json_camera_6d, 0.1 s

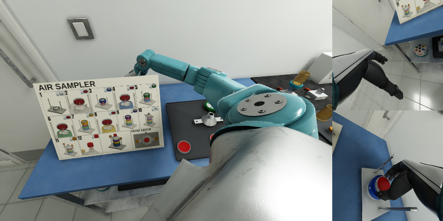R -180 -113 723, 0 70 72, -86 -37 36, 49, tips 15 14 125, 21 77 126, 4 77 125. L -353 368 297, 5 72 69, 79 39 -46, 96, tips 15 12 123, 21 -106 124, 4 -106 125. Base. Head -53 46. Camera 1362, 0 -70 -72
{"right": {"position": [-0.180, -0.113, 0.723], "rotation": [-0.513, 0.616, -0.598, -0.858, -0.369, 0.356], "gripper": 0.049, "thumb": [0.015, 0.014, 0.125], "index": [0.021, 0.077, 0.126], "middle": [0.004, 0.077, 0.125]}, "left": {"position": [-0.353, 0.368, 0.297], "rotation": [0.607, -0.569, 0.555, 0.793, 0.393, -0.465], "gripper": 0.096, "thumb": [0.015, 0.012, 0.123], "index": [0.021, -0.106, 0.124], "middle": [0.004, -0.106, 0.125]}, "base": [0.000, 0.000, 0.000], "head": [-0.919, 0.801]}

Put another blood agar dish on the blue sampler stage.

{"right": {"position": [-0.180, -0.113, 0.723], "rotation": [-0.513, 0.616, -0.597, -0.858, -0.369, 0.357], "gripper": 0.054, "thumb": [0.015, 0.011, 0.125], "index": [0.021, 0.081, 0.126], "middle": [0.004, 0.081, 0.125]}, "left": {"position": [-0.353, 0.368, 0.297], "rotation": [0.607, -0.569, 0.555, 0.793, 0.393, -0.465], "gripper": 0.096, "thumb": [0.015, 0.012, 0.123], "index": [0.021, -0.106, 0.124], "middle": [0.004, -0.106, 0.125]}, "base": [0.000, 0.000, 0.000], "head": [-0.919, 0.801]}
